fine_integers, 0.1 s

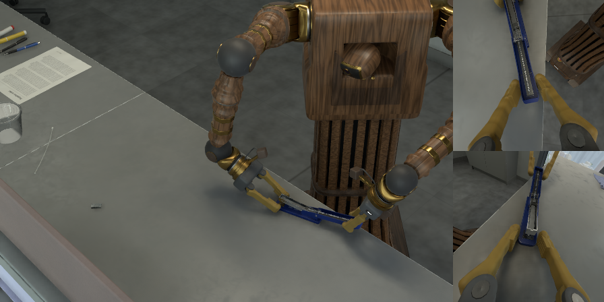R 410 -250 18, 43 75 -50, 87 -49 0, 33. L 510 -69 41, -25 -44 -86, -87 49 0, 26. Camera 1771 -291 1298, -77 -5 -63, -3 100 -4
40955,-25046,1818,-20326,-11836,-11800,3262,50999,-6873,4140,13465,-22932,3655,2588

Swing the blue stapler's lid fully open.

40965,-25107,1751,-20423,-11762,-11801,0,51006,-6855,2187,13521,-22980,3615,2108
